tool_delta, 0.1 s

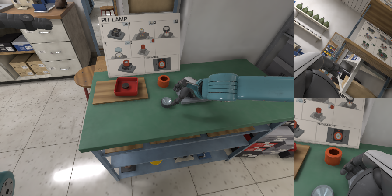R 121 391 376, -46 88 13, 26 -1 97, 70, tips 15 4 124, 22 89 126, 4 89 125. L -202 51 268, 75 7 66, 61 31 -73, 96, tips 15 12 123, 21 -106 124, 4 -106 125. Base. Camera 453, 0 73 68, 100 0 0

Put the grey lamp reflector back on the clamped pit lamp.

R500497505500502500501t500500500i500500500m500500500 L500500500 B500500500
